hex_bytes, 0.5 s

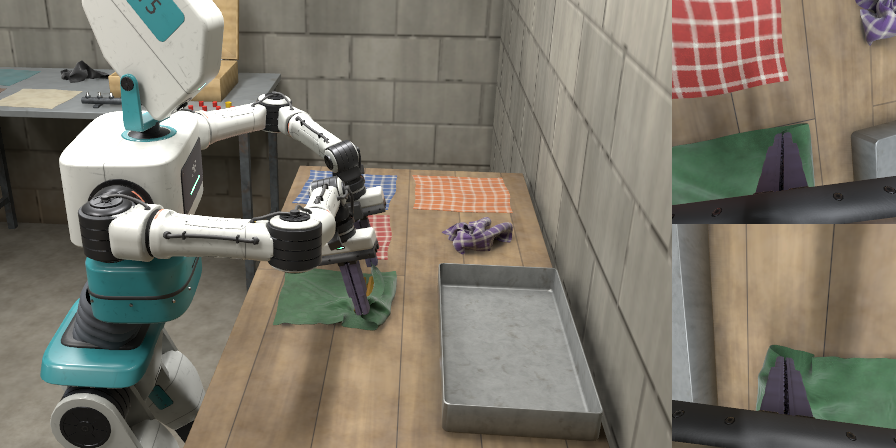R 54 834 1440, 27 96 -3, -94 27 21, 2. L 82 831 1652, 27 96 -3, 96 -27 -10, 2. Base. Camera 876, 0 41 91, 100 0 0

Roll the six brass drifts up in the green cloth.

8307B57A69B57CF70BF9582280876064C7F3807FA4800800800
